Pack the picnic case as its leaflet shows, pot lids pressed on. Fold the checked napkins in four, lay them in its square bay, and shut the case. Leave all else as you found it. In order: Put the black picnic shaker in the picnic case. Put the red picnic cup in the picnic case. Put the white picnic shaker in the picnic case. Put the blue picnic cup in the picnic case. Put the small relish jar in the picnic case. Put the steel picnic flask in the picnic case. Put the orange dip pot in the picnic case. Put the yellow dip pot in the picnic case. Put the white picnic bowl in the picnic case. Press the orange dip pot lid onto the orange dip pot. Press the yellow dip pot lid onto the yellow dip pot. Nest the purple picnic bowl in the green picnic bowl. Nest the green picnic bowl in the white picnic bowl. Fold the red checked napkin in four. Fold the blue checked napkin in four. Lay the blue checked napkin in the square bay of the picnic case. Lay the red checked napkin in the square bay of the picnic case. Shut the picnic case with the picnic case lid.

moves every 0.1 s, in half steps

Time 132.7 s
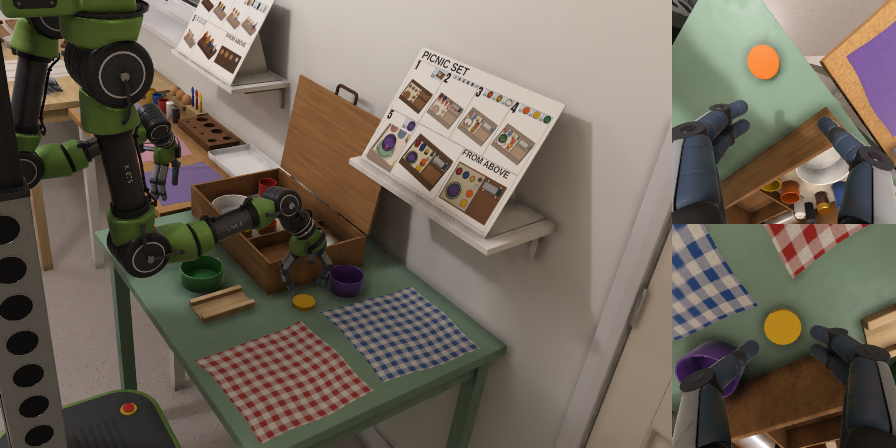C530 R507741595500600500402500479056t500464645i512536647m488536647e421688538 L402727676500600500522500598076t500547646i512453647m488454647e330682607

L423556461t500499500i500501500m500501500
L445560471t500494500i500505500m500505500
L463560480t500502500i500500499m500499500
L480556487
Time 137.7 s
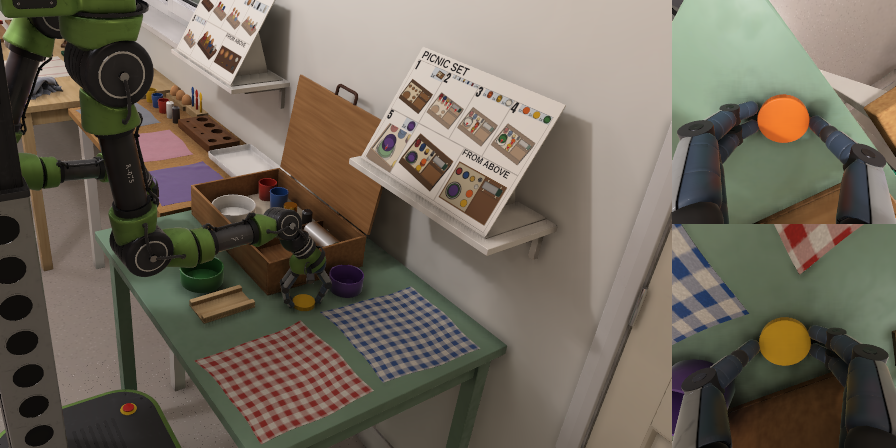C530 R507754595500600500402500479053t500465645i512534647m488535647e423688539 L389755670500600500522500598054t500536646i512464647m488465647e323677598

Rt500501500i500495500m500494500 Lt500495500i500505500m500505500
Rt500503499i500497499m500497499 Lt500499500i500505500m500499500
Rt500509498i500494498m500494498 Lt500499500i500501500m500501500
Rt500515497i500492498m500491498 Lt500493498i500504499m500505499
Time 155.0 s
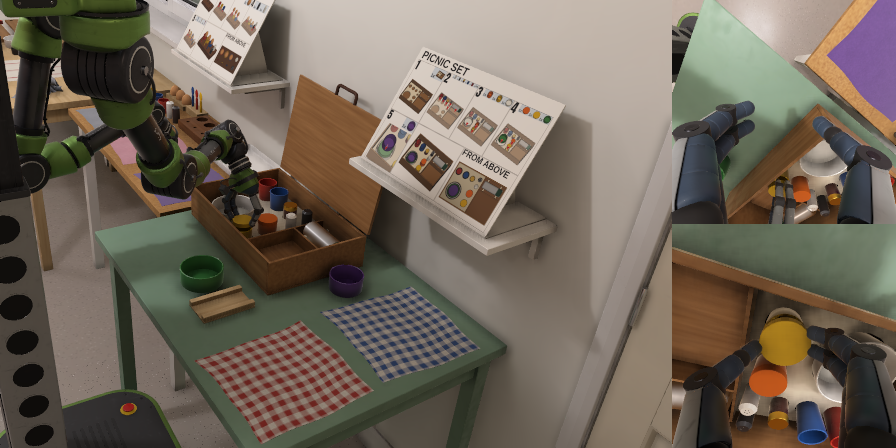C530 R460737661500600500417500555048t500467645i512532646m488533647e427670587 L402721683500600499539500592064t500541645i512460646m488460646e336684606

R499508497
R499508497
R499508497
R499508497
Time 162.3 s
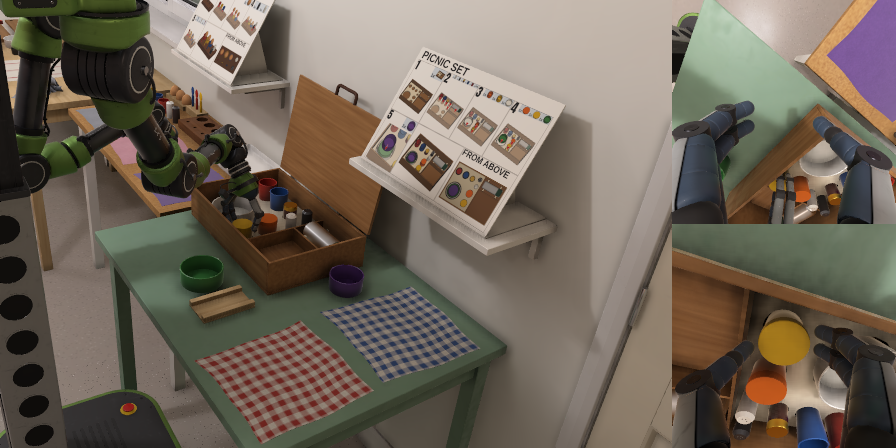C530 R460740662500600500417500555066t500458645i512541647m488541647e427670588 L402721683500600499539500592065t500541645i512460646m488459646e336684606

R499468497t500480500i500519500m500520500 Lt500521500i500479500m500479500
R499460497 Lt500526500i500474500m500474500
R500452496 Lt500519500i500480499m500480499
R504444493500498500500t500498500 Lt500511499
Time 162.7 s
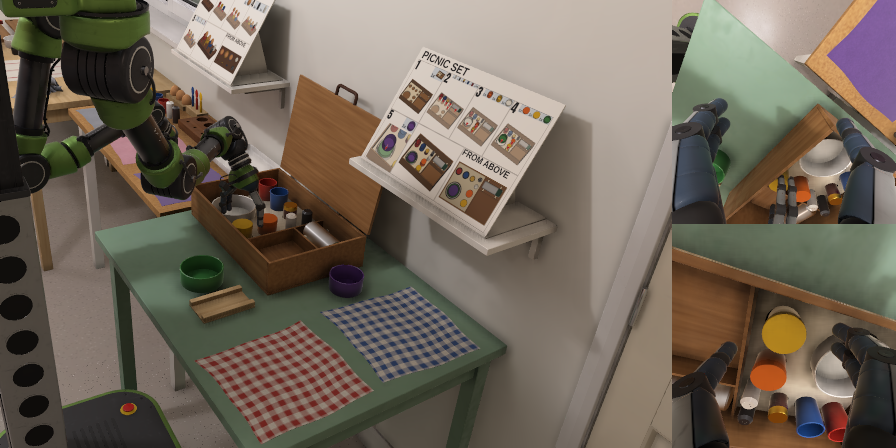C530 R460733661500600500417500555107t500437645i512561647m488561647e427671587 L402721683500600499539500592126t500572646i512428647m488428647e336684606

R517442482500494500500 Lt500504499
R532444465500488500500i500501500 L500498496
R552460442500480500500 L504498488i500499500
R570476424500474500500 L508498481t500501500
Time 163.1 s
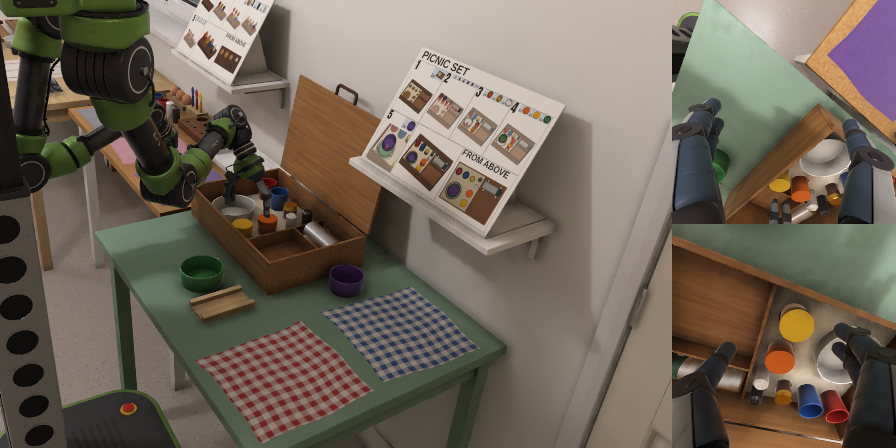C530 R465723656500600501413499550108t500437646i512562647m488562647e428674581 L402721682500600499539501592126t500576645i512425646m488425646e336684606

R581490412498470499500 L512500473
R586496408498468499500 L515500467
R586498408501468498500 L521500461
R586500408501468498500 L525500454
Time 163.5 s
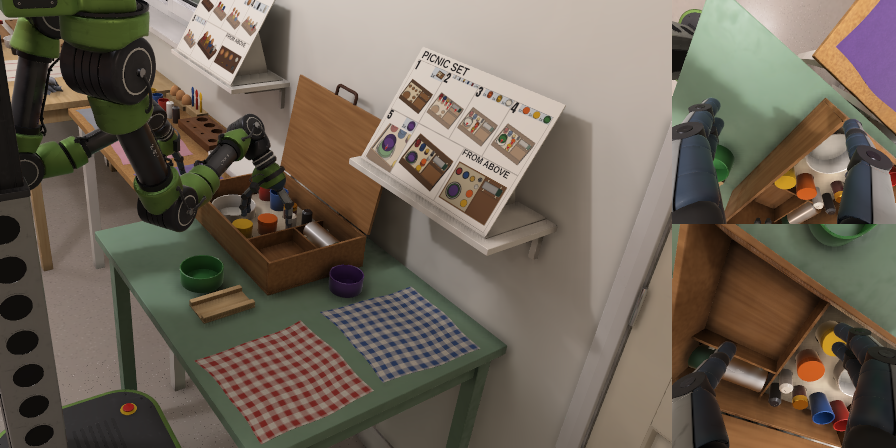C530 R478722642499600500406499534108t500437646i512562647m488562647e430680567 L404721678500600500539500592126t500577645i512424646m488425646e332683608

R589500411501466498500 L529502443
R591504415498464499500 L534502432500502500500
R598508423499464497500 L542504418
R603514431501462498500 L548504406
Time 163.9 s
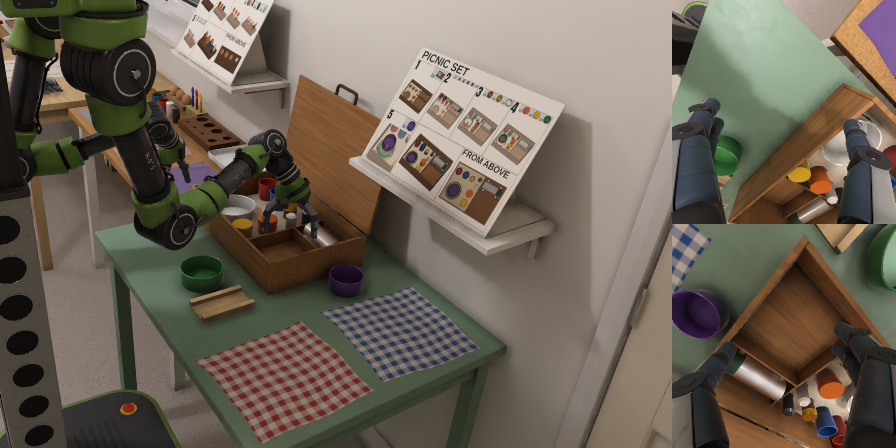C530 R495723626499600500401499513108t500437646i512562647m488562647e431684557 L410721667500600500539500592126t500577645i512424646m488425646e327683613

R607516437501460498500 L554504395
R605520443501462498500 L559504391
R598524457501468498500 L560504389
R588530472501476498500 L560506389498502499500
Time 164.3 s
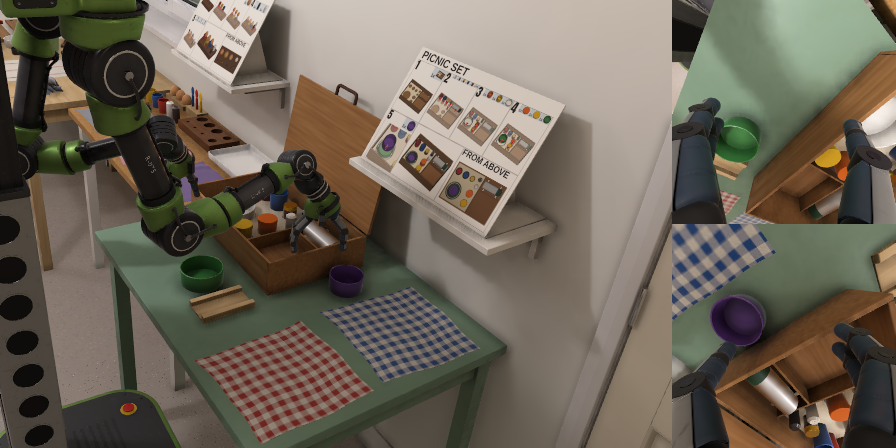C530 R516727614500600500401500486108t500437646i512562647m488562647e436683553 L421723646500600501539499592126t500577645i512424646m488425646e330684626

R571532490501484498500 L558512388
R557534504 L555522393
R542532511501496498500 L551532405
R534528514 L545540420
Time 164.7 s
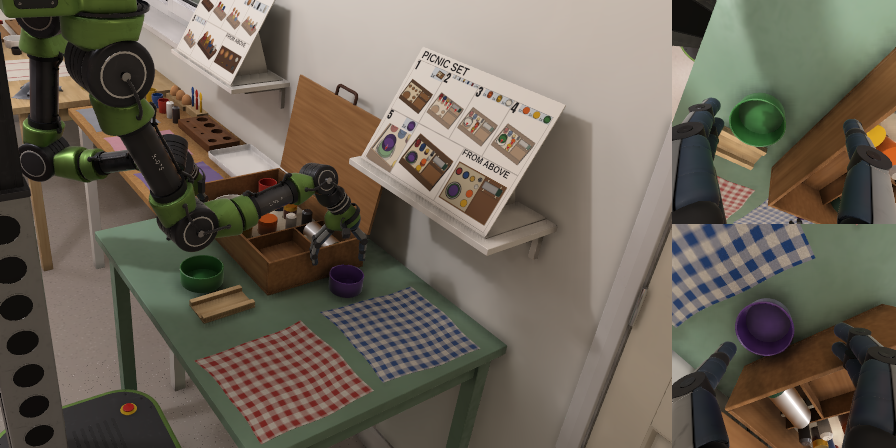C530 R528733614500600500402500479108t500437646i512562647m488562647e443681556 L431726627500600501540499592126t500577645i512424646m488425646e341687630

R526522512 L537540436
R520516509 L530538448
R512510504 L525532459
L521526466
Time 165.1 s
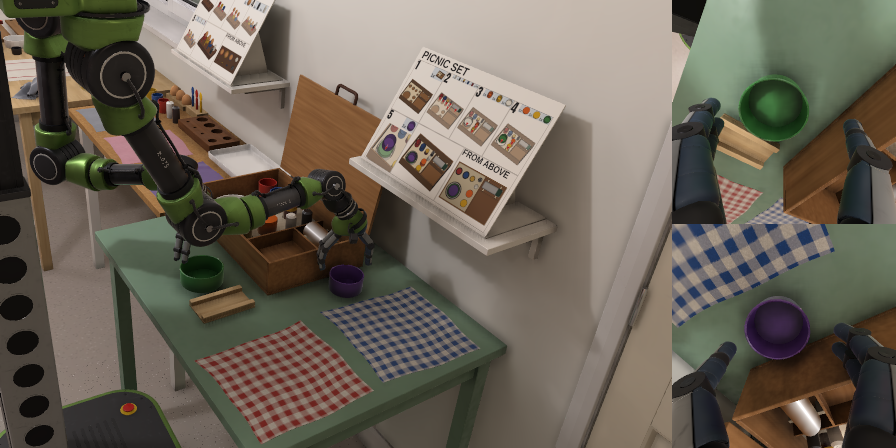C530 R532737615500600500402500479108t500437646i512562647m488562647e447679558 L437733617500600500540500592126t500577645i512424646m488425646e349688629

L515522472
L512516477
L506510485
hold
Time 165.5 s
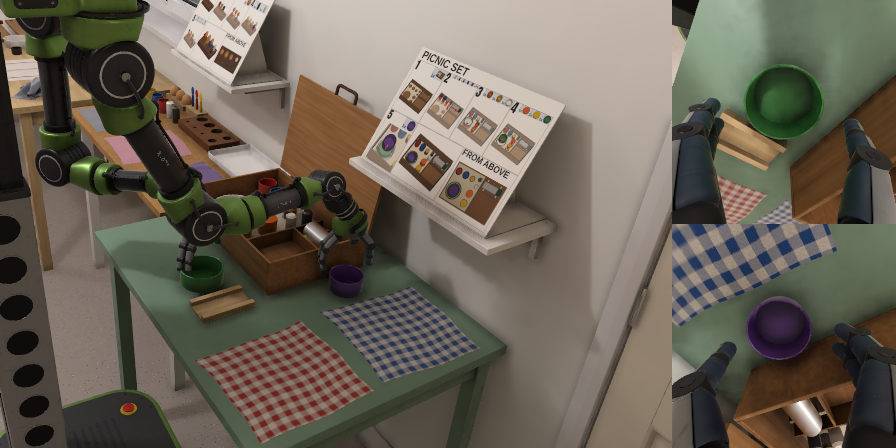C530 R532737615500600501402500479108t500437646i512562647m488562647e447679558 L440737612500600500540500592126t500577645i512424646m488425646e353688628

hold
hold
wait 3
L499500502
hold
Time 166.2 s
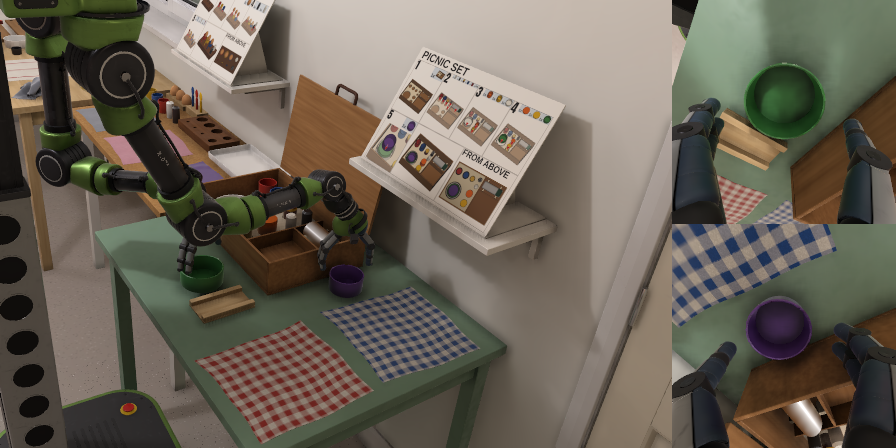C530 R532737616500600501402500479108t500437646i512562647m488562647e447679558 L440737612500600500540500592126t500577645i512424646m488425646e353688628

hold
hold
R498500499 L498500499
R500504500 L498504499
R502508501 L496508498
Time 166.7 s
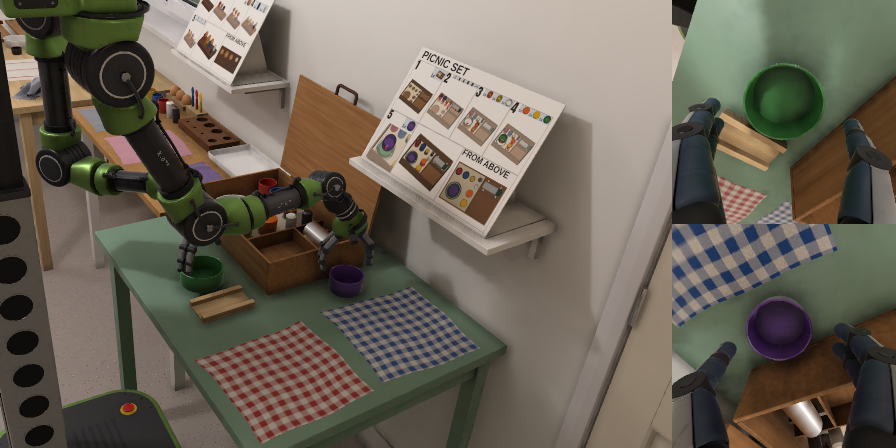C530 R532738616500600501402500479108t500437646i512562647m488562647e447679558 L440738612500600500540500592126t500577645i512424646m488425646e353688628

R504510502 L496512500
R502510501 L496512500
R502510501498500499500 L497512501
R502510501 L498512499
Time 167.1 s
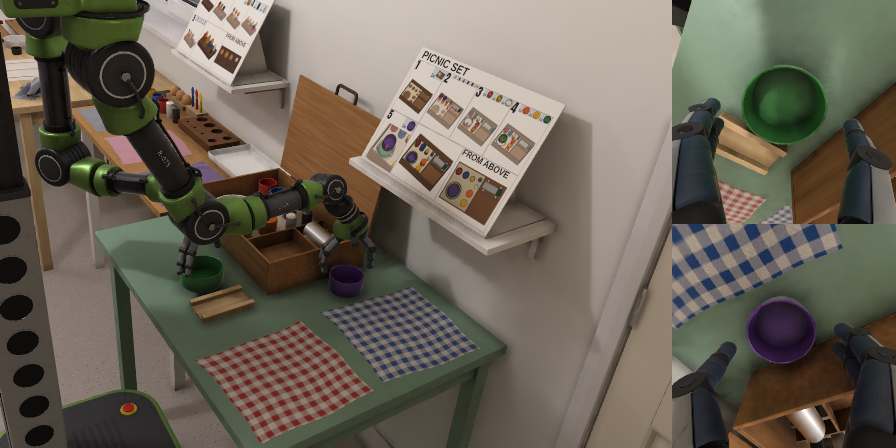C530 R533740616500600500402500479108t500437646i512562647m488562647e447679559 L439740612500600500540500592126t500577645i512424646m488425646e352688628

R502510501 L498514499
R502510501 L498514499
R502510501 L498512499
R502512501 L496512500
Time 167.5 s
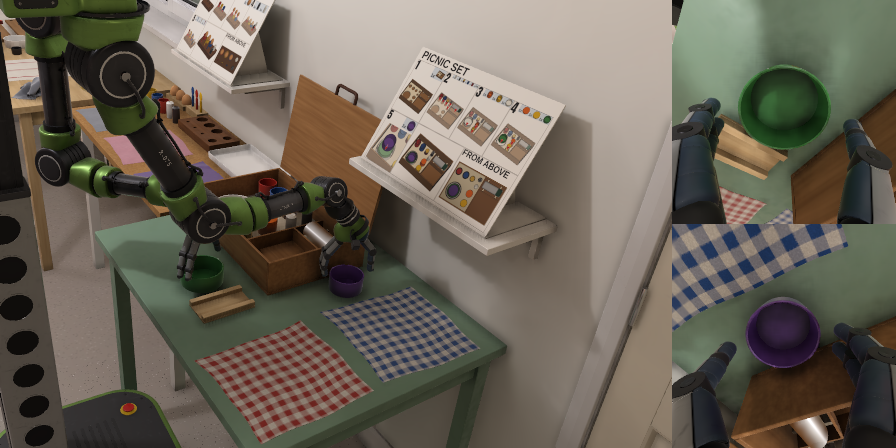C530 R534742616500600500402500479108t500437646i512562647m488562647e448678559 L439742612500600500540500592126t500577645i512424646m488425646e352688628

R502510501 L496512500
R500512500 L497514501
R498512499 L498512499
R498512499 L498512499
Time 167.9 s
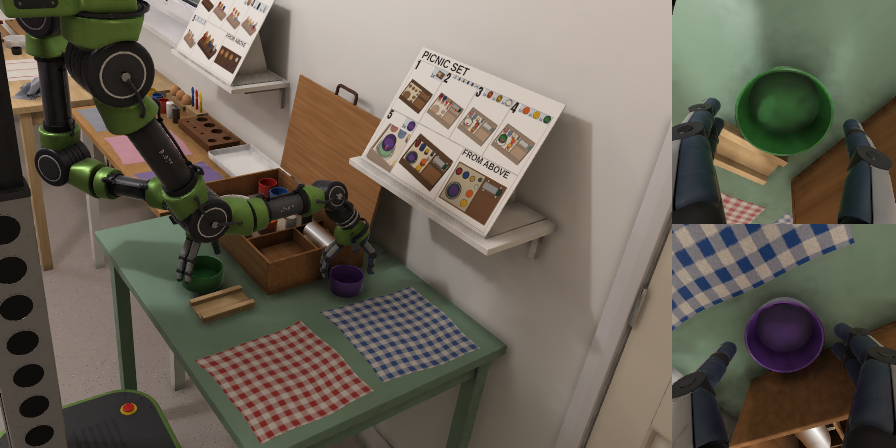C530 R534744616500600500402500479108t500437646i512562647m488562647e449678560 L439745612500600500540500592126t500577645i512424646m488425646e352688628

R498510499 L498512499
R498510499 L498512499
R498508499 L498508499
L498504499
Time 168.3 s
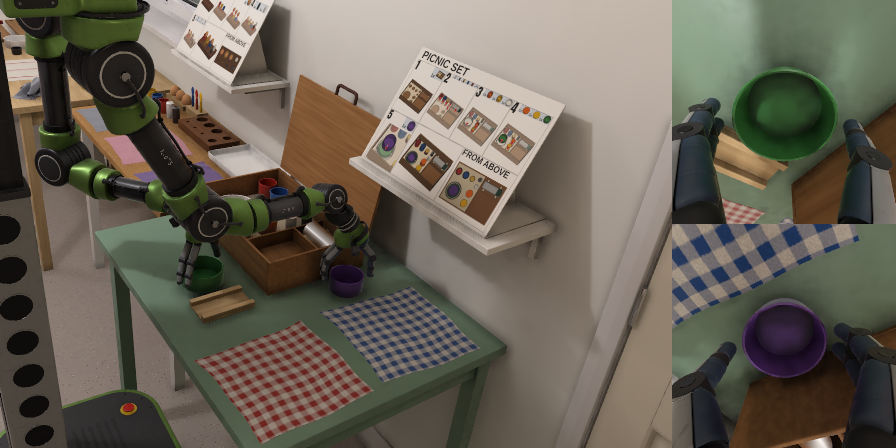C530 R534746616500600500402500479108t500437646i512562647m488562647e449678560 L439747612500600500540500592126t500577645i512424646m488425646e352688628

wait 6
R497498501
hold
hold
R498498499
hold
Rt500502500i500498500m500499500 Lt500496501i500504501m500502501
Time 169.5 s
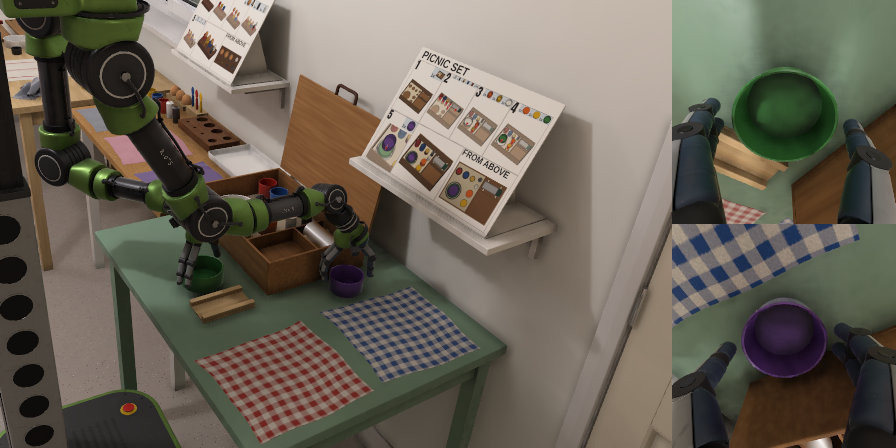C530 R534746616500600500402500479108t500437646i512562647m488562647e449678560 L439747612500600500540500592126t500577645i512424646m488425646e352688628

Rt500505500i500496500m500496500 Lt500494501i500506501m500504501
Ri500496500 Lm500504500
Rt500504500i500496500m500496500 Lt500495500i500505500m500505500
Rt500505500i500496500m500496500 Lt500496500i500504500m500505500
Rt500505500i500496500m500496500 Lt500496500i500504500m500505500
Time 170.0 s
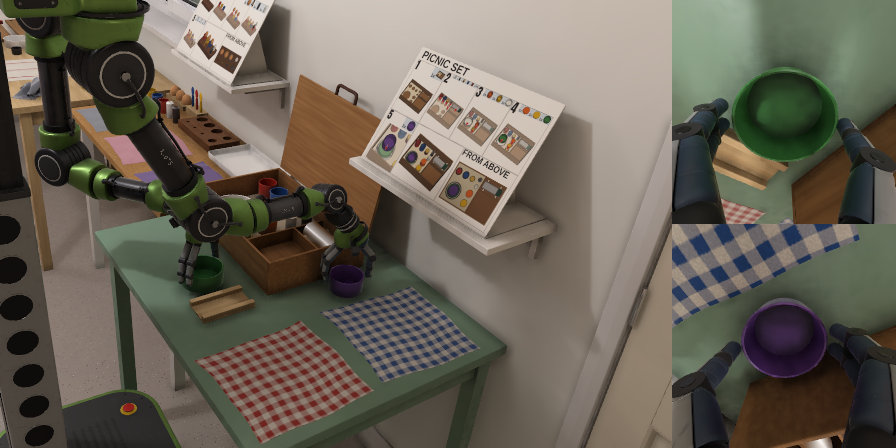C530 R534746616500600500402500479098t500442646i512557647m488557647e449678560 L439747612500600500540500592121t500569646i512432647m488431647e352688628

Rt500505500i500496500m500496500 Lt500496500i500504500m500505500
Rt500505500i500496500m500496500 Lt500496500i500504500m500504500
Rt500505500i500495500m500496500 Lt500496500i500504500m500504500
Rt500505500i500495500m500496500 Lt500496500i500503500m500504500
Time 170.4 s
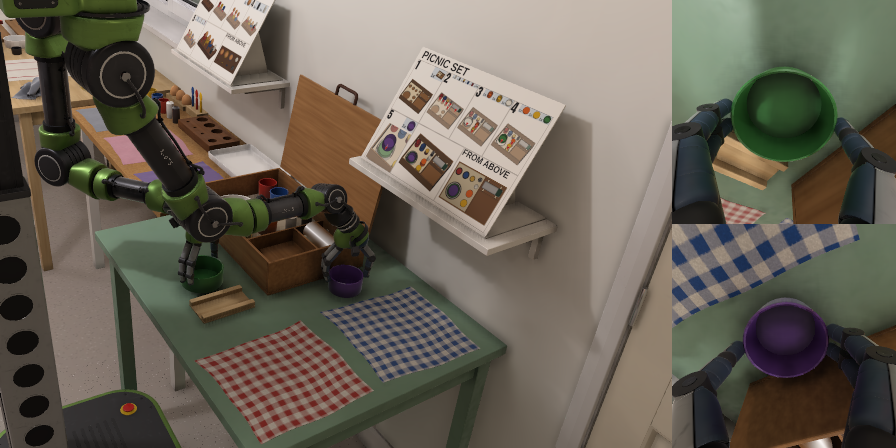C530 R534747616500600500402500479087t500448645i512552647m488552647e449678560 L439747612500600500540500592107t500563646i512439647m488439647e352688628

Rt500501500i500499500m500499500 Lt500499500i500503500m500504500
Rt500507500i500495500m500496500 Li500499500m500501500
Rt500512500i500491500m500491500 Lt500494501i500503501m500504501
Rt500515499i500489500m500489500 Lt500488502i500507501m500508502
Rt500514500 Lt500485502i500511501m500511502
Rt500515499i500487500m500488500
Lm500512501
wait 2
L498490499
L498478499
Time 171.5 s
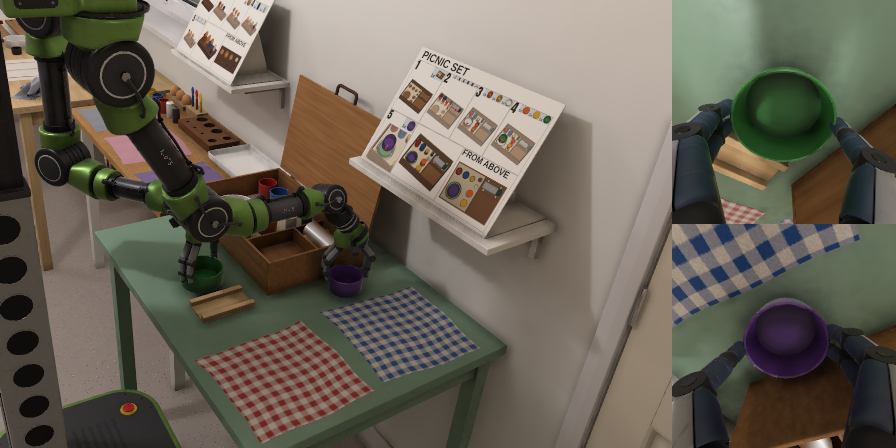C530 R534747616500600500402500479084t500451645i512552646m488552647e449678560 L439747612500600500540500592104t500561646i512440647m488439647e352688628

L498468499
L498460499
L498452499
R498496499 L498444499
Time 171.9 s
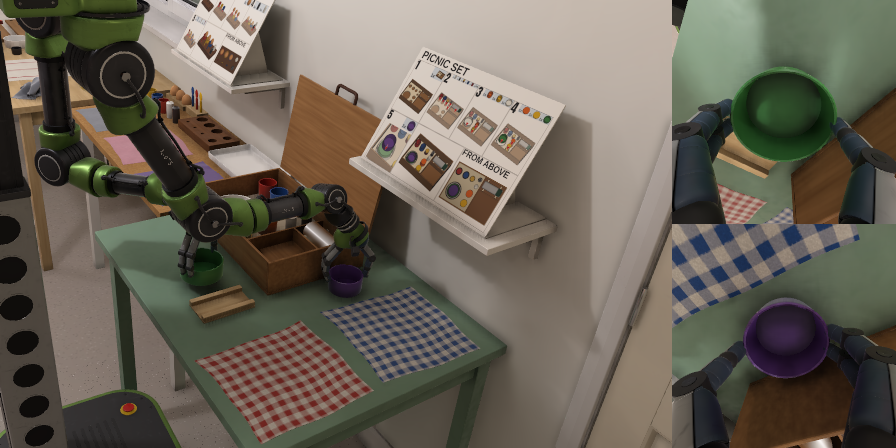C530 R534747616500600500402500479084t500451645i512552646m488552647e449678560 L439740612500600500540500592104t500561646i512440647m488439647e352688628

R498488499 L498430499
R498478499 L499420502
R496468498 L501408512
R493462496 L501408528502498501500
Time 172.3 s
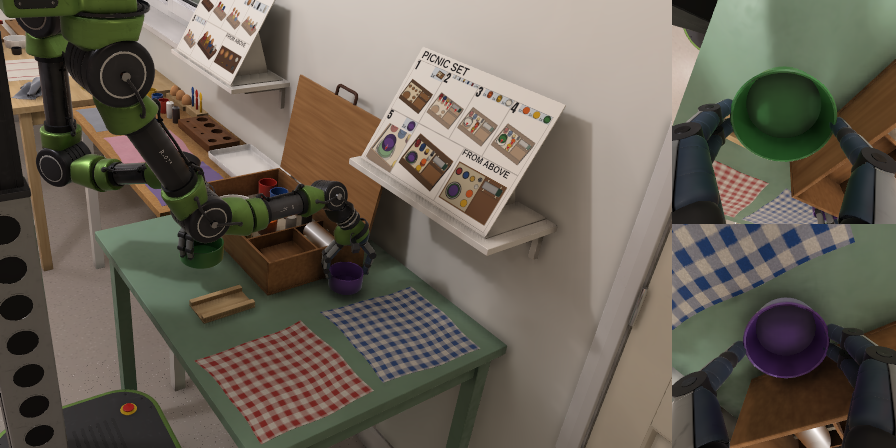C530 R534744616500600500402500479084t500451645i512552646m488552647e449678560 L439726613500600500540500592104t500561646i512440647m488439647e353688628

R482456491 L504426556502496501500
R473452483 L506452582502494501500
R461452475499500502500 L507476601500494500500
R455452469 L508490607500494500500
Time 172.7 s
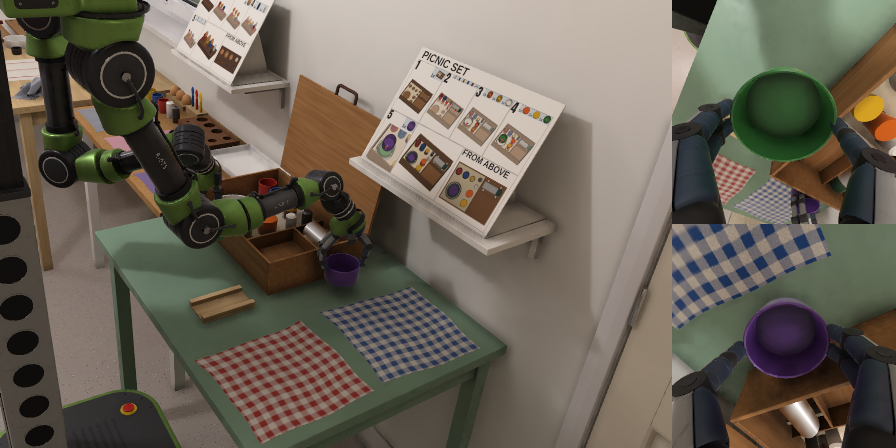C530 R530735614501600500402500479084t500451645i512552646m488552647e444680557 L441716626500600500537500593104t500561646i512440647m488439647e354688627

R450452466 L508498608501494498500
R447450467 L509498609503492499500
R444452472 L508498611503492499500
R443452476500498500500 L509498609503492499500
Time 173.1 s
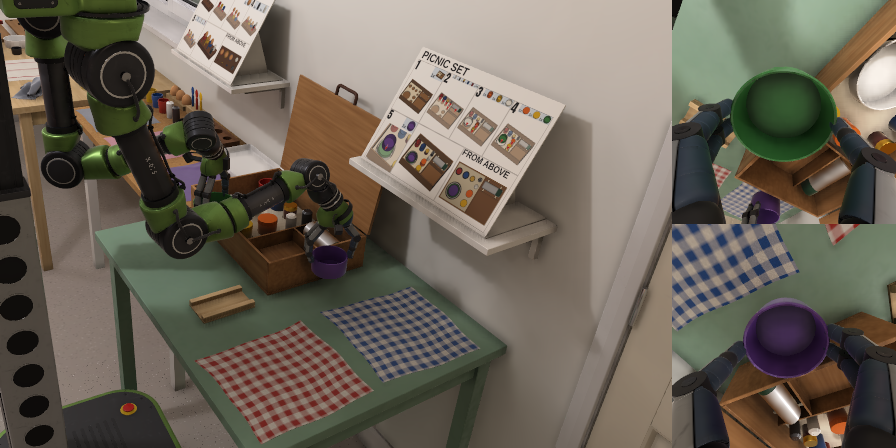C530 R521727608500600500402500479084t500451645i512552646m488552647e437684551 L443716646500600500533500594104t500561646i512440647m488439647e356688627

R445456484500496500500 L511500610503492499500
R447460492499494502500 L511500610503492499500
R454466498499494502500 L509500609
R460470499 L509498609501494498500
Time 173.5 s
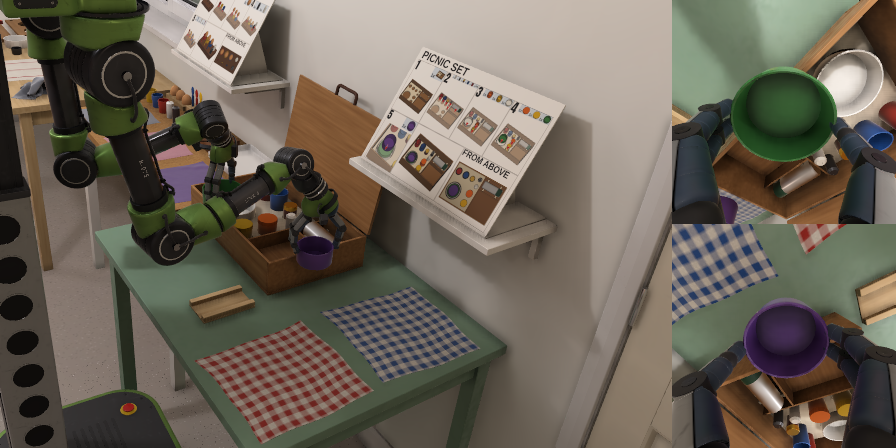C530 R511719606500600500403500476084t500451645i512552646m488552647e431686547 L445716666500600500529500596104t500561646i512440647m488439647e361688628

R466476500501496503500 L509498609501492498500
R473480499 L509500609502492501500
R483486498500498500500 L509508602502492501500
L508518591
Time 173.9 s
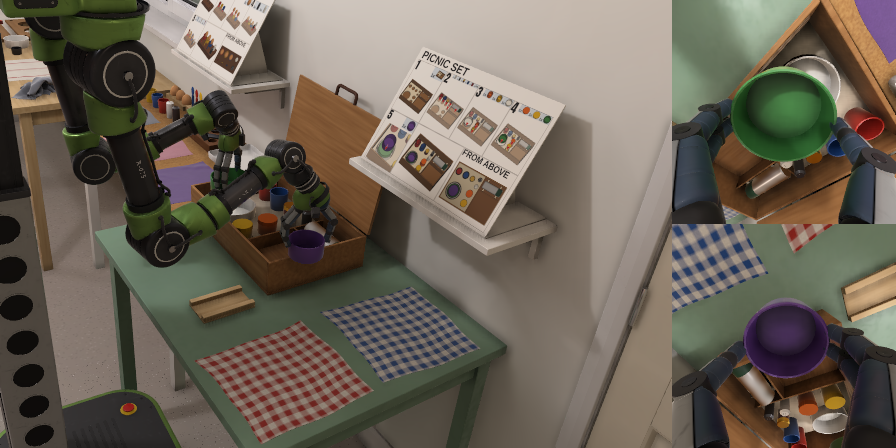C530 R506716606500600500403500474084t500451645i512552646m488552647e429686546 L448716686500600500525501597104t500561646i512440647m488439647e369687633

L506534565503496499500
L502546538
L500550516501498498500
R498498499 L498546504
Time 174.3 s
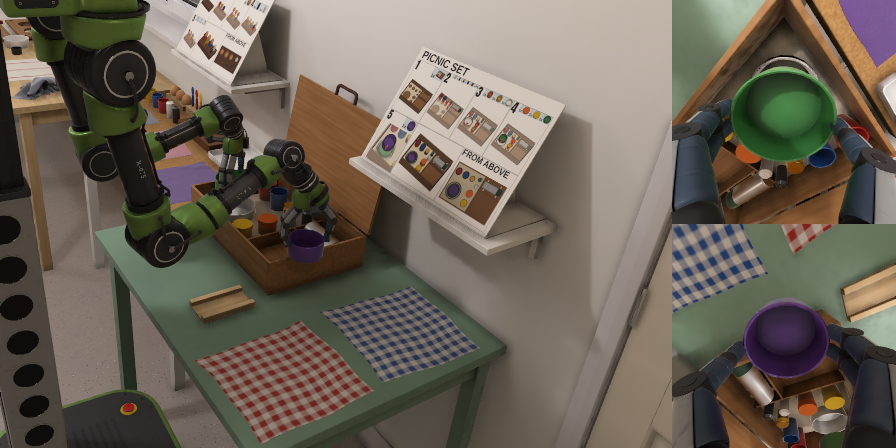C530 R506716606500600500403500474084t500451645i512552646m488552647e428686546 L449724695500600500523500597104t500561646i512440647m488439647e371686636

L498538499
L498530499
L498518499
hold
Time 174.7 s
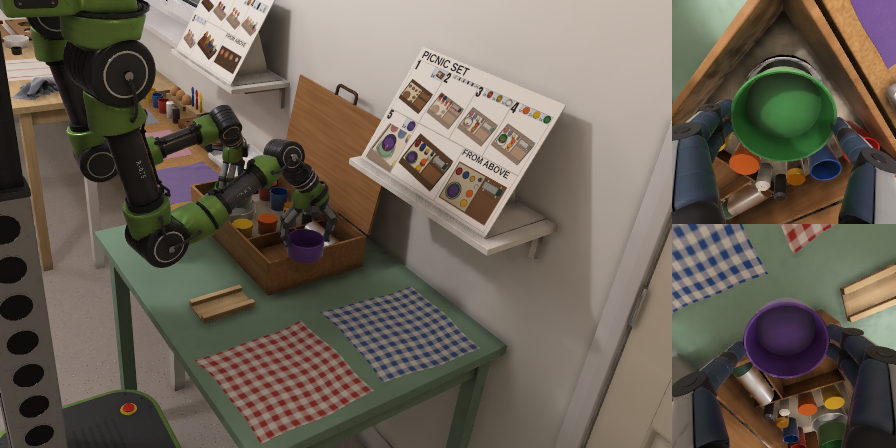C530 R506716606500600500403500474084t500451645i512552646m488552647e429686546 L449730695500600500522500597104t500561646i512440647m488439647e370687635

hold
hold
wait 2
L498500499
L498506499
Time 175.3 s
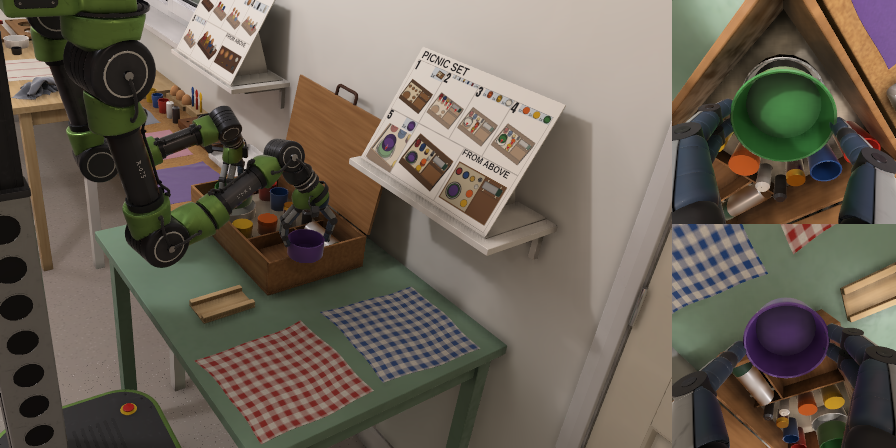C530 R506716606500600500403500474084t500451645i512552646m488552647e429686546 L449730695500600500522500597104t500561646i512440647m488439647e370687635

L496510498
L496512500
L497512501
L498512499
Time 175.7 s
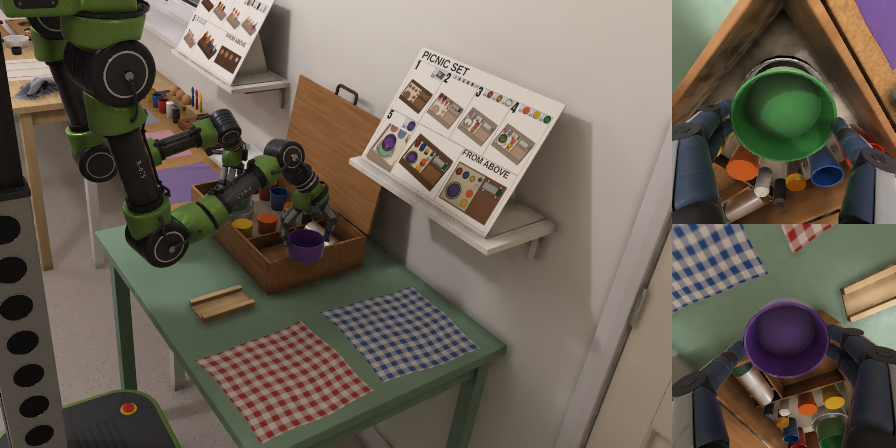C530 R506716606500600500403500474084t500451645i512552646m488552647e429686546 L448733695500600500522500597104t500561646i512440647m488439647e370687635

L498512499
L498512499
L498510499
L498510499
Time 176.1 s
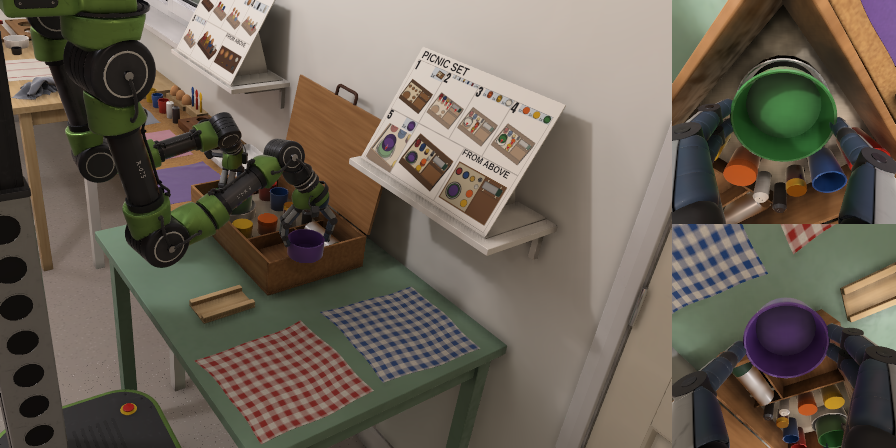C530 R506716606500600500403500474084t500451645i512552646m488552647e429686546 L448735695500600500522500597104t500561646i512440647m488439647e370687635

L498510499
L498512499
L498512499
L499512497
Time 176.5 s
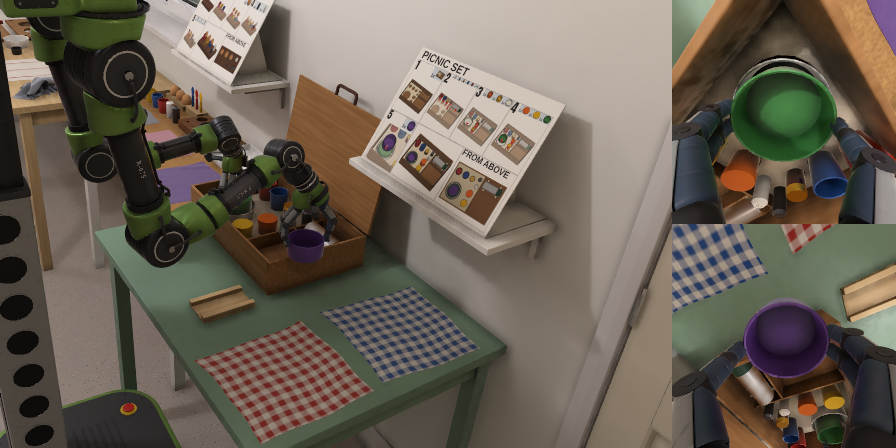C530 R506716606500600500403500474084t500451645i512552646m488552647e429686546 L448738695500600500522500597104t500561646i512440647m488439647e370687635

L499512497
L498512499
L498510499
L498508499
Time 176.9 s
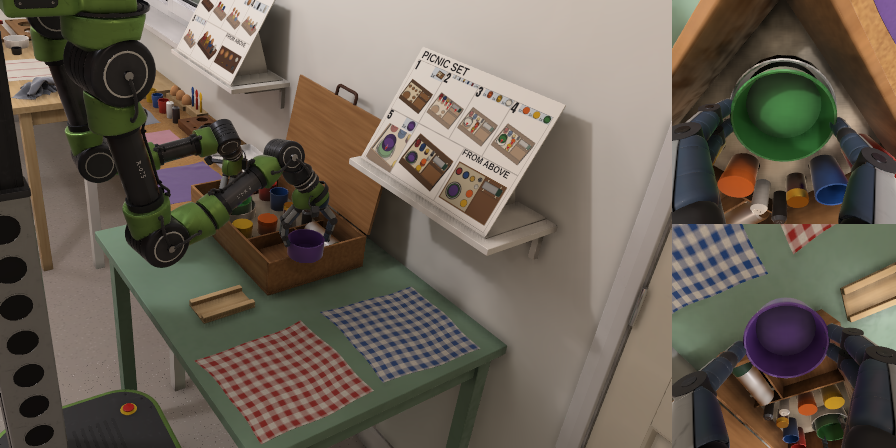C530 R506716606500600500403500474084t500451645i512552646m488552647e429686546 L448740695500600500522500597104t500561646i512440647m488439647e369687635

hold
L498502499
hold
L498500499
hold
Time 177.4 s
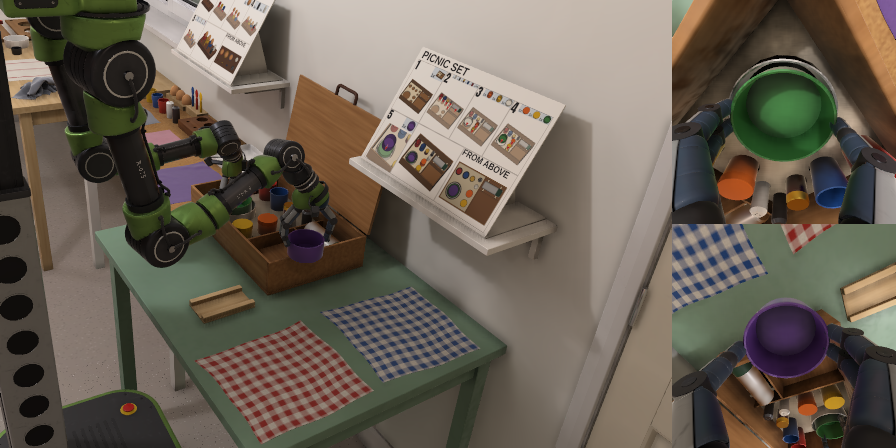C530 R506716606500600500403500474084t500451645i512552646m488552647e429686546 L448741695500600500522500597104t500561646i512440647m488439647e369687635

hold
Lt500489501i500509501m500510501
Lt500496501i500504501m500504501
Lt500501500i500499500m500499500
Lt500502500i500498500m500498500
Lt500503500i500497500m500497500
Lt500504500i500496500m500496500
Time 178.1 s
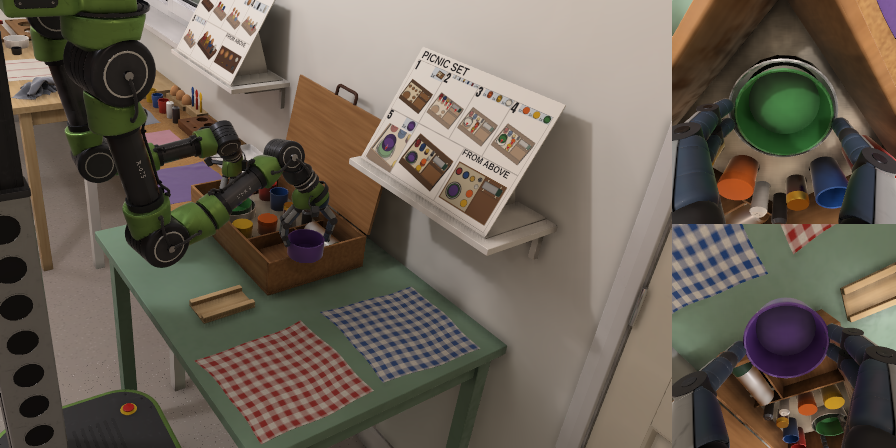C530 R506716606500600500403500474084t500451645i512552646m488552647e429686546 L448741695500600500522500597111t500564646i512437647m488436647e369687635

Lt500504500i500496500m500496500
Lt500503500i500497500
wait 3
R494498506500498500500 L498490499
R488498514 L498478499
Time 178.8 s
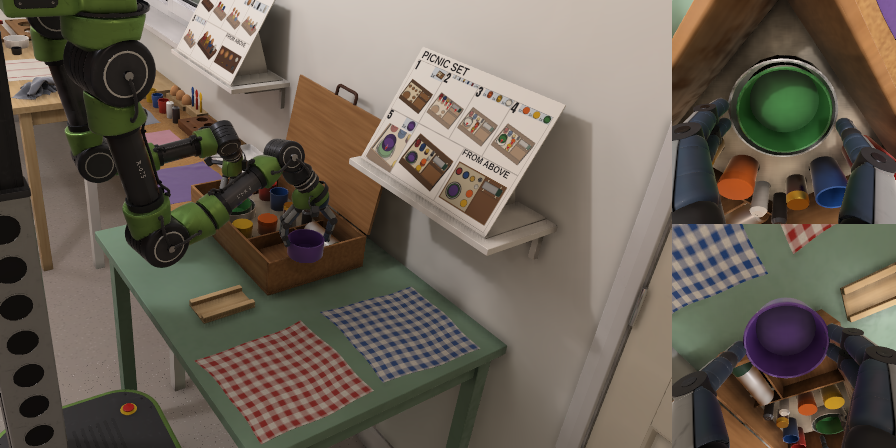C530 R506716606500600500403500474084t500451645i512552646m488552647e429686546 L448741695500600500522500597118t500568646i512433647m488433647e369687635

R481498522500496500500 L499468497
R480498525 L499462497
R476498532502496501500 L498454499
R472498539502494501500 L496446498
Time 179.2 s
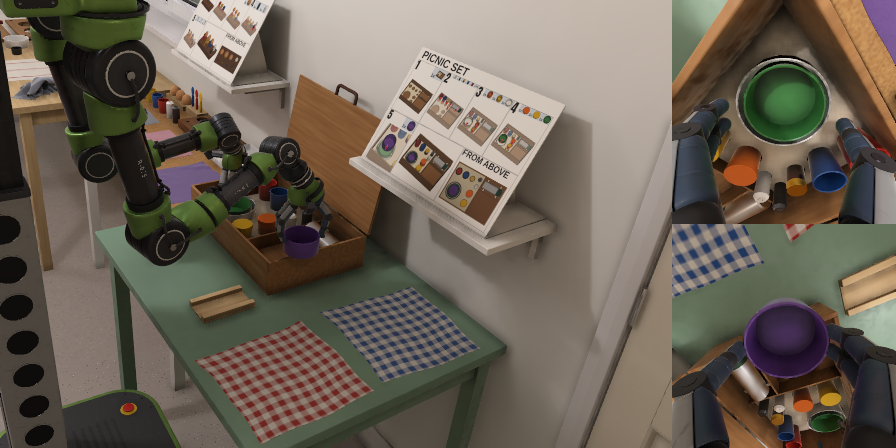C530 R503716612500600500404500472084t500451645i512552646m488552647e428686547 L448734695500600500522500597118t500568646i512433647m488433647e370687635

R465496547500492500500 L490434497
R461496556500492500500 L479428493
R452496567500490500500 L449436484500502500500
R445498577502488501500 L420452475500504500500
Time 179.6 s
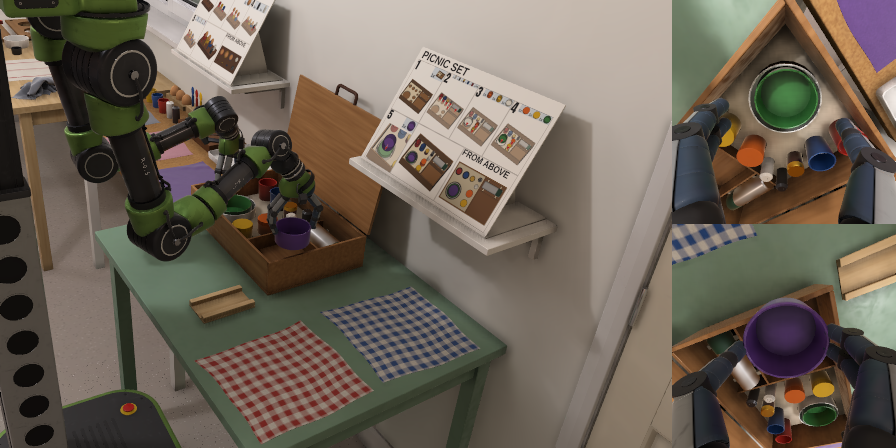C530 R497715620500600500405499468084t500451645i512552646m488552647e429685551 L446723695501600500522500597118t500568646i512433647m488433647e368687634

R439496583503488499500 L396470469499506502500
R436496586502488501500 L385482465499506502500
R436496588500488500500 L381488463499506502500
R439496588500486500500 L383492464
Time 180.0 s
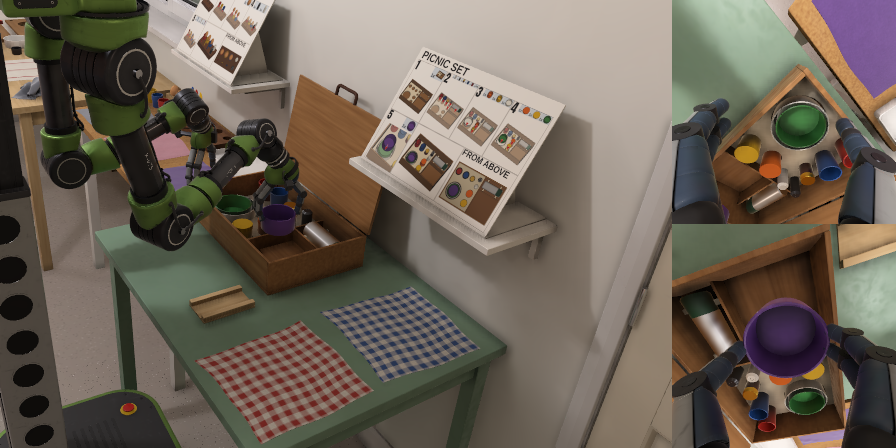C530 R485715638500600500409500460084t500451645i512552646m488552647e429684558 L425718689500600500526500597118t500568646i512433647m488433647e352688624

R439496588502486501500 L393492467500504500500
R437496587502486501500 L402492470502504501500
R437496587502488501500 L417492473501504503500
R439496588503488499500 L428494477499504502500
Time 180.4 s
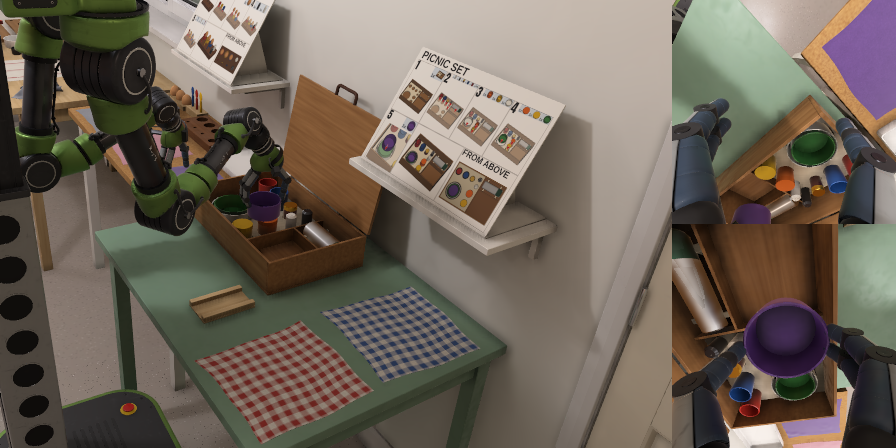C530 R474715654499600500412499452084t500451645i512552646m488552647e429680568 L406716684500600500529499596118t500568646i512433647m488433647e339685612

R439498588503488499500 L441496482
R438500589500486500500 L451496485500502500500
R439502588500486500500 L464498487
R444502583502488501500 L475498491
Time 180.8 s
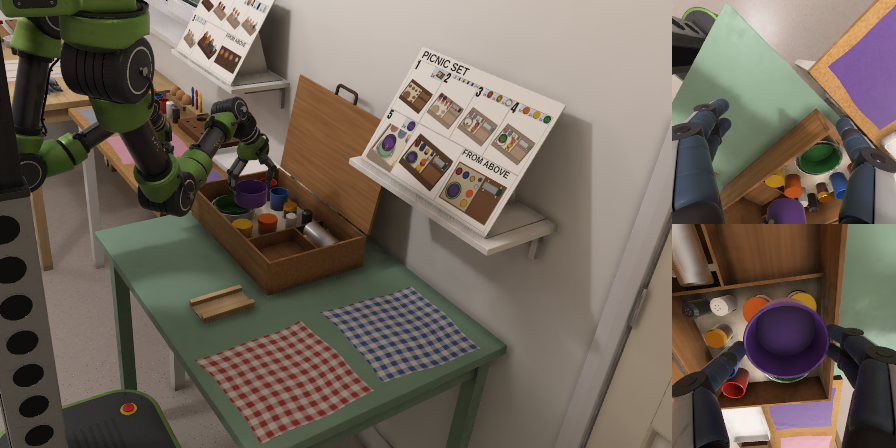C530 R464715671500600500417500445084t500451645i512552646m488552647e427675579 L397716681500600500530500595118t500568646i512433647m488433647e334683604

R462502554502492501500
R481498526
R495498504
hold
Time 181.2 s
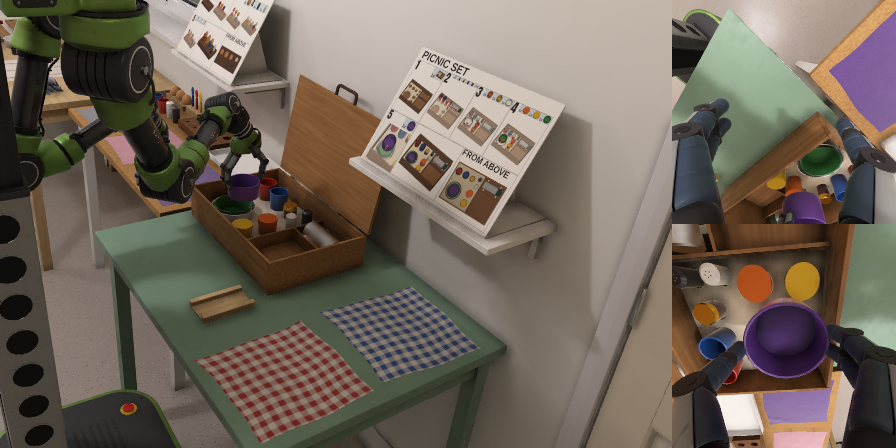C530 R459715679500600500419500442084t500451645i512552646m488552647e426672585 L395716681500600500530500595118t500568646i512433647m488433647e334682603

hold
hold
hold
R500498496 L499498497
L500498496
